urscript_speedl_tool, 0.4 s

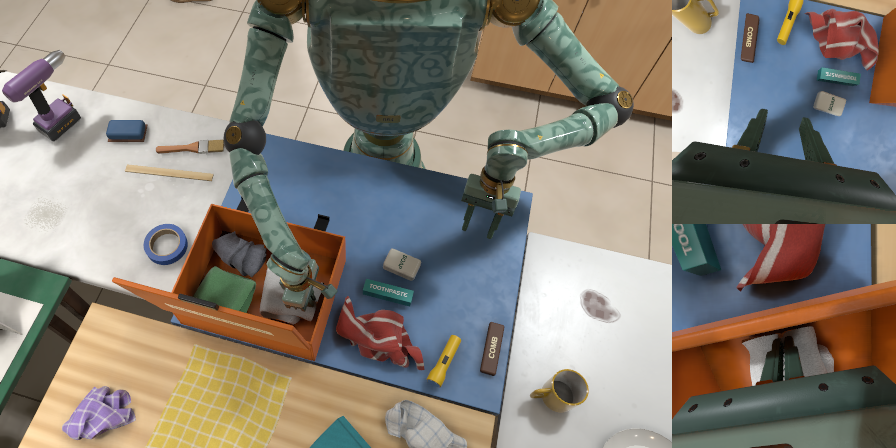R -89 1331 514, 16 99 -4, -27 1 -96, 4. L 294 1168 618, -14 93 -35, -93 0 36, 46. Base. Camera 1368, -2 88 48, 100 2 0

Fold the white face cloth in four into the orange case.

speedl(in_tool([-0.025, 0.000, -0.049, -0.01, 0.17, 0.01]), a=5) # right
rq_move(250) # right
speedl(in_tool([0.000, 0.000, 0.000, 0.00, 0.00, 0.00]), a=5) # left
rq_move(149) # left
set_base([0.000, 0.000, 0.000])
